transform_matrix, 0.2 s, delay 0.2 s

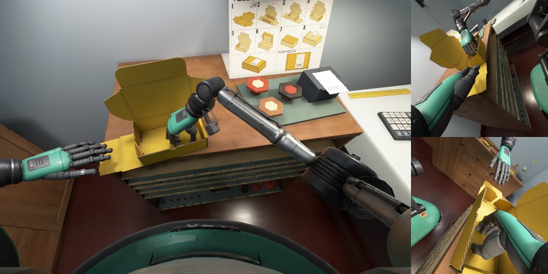R 400 69 850, 2 -8 -100, -18 98 -8, 29, tips 15 25 125, 21 69 126, 4 69 125, -12 69 121, -28 71 109. L 280 364 852, 12 -16 -98, -53 82 -20, 30, tips 56 -104 74, 26 -144 96, 4 -153 102, -17 -145 97, -40 -123 85. Base. Head 0 54. Camera 95 0 1358, 54 0 -84, 0 -100 0
right matrix: -0.984 -0.179 0.016 0.400 -0.180 0.980 -0.083 0.069 -0.001 -0.085 -0.996 0.850; gripper: 0.029; thumb: 0.015 0.025 0.125; index: 0.021 0.069 0.126; middle: 0.004 0.069 0.125; ring: -0.012 0.069 0.121; little: -0.028 0.071 0.109
left matrix: -0.837 -0.534 0.116 0.280 -0.547 0.822 -0.158 0.364 -0.011 -0.196 -0.981 0.852; gripper: 0.030; thumb: 0.056 -0.104 0.074; index: 0.026 -0.144 0.096; middle: 0.004 -0.153 0.102; ring: -0.017 -0.145 0.097; little: -0.040 -0.123 0.085
base: 0.000 0.000 0.000
head: 0.000 0.949

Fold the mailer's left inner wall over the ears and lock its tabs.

right matrix: -0.984 -0.178 0.019 0.400 -0.179 0.979 -0.101 0.067 -0.001 -0.103 -0.995 0.841; gripper: 0.035; index: 0.020 0.081 0.127; little: -0.028 0.072 0.109
left matrix: -0.654 -0.737 0.172 0.211 -0.756 0.639 -0.140 0.360 -0.007 -0.222 -0.975 0.851; thumb: 0.056 -0.103 0.074; index: 0.026 -0.143 0.097; middle: 0.004 -0.153 0.103; little: -0.041 -0.123 0.084
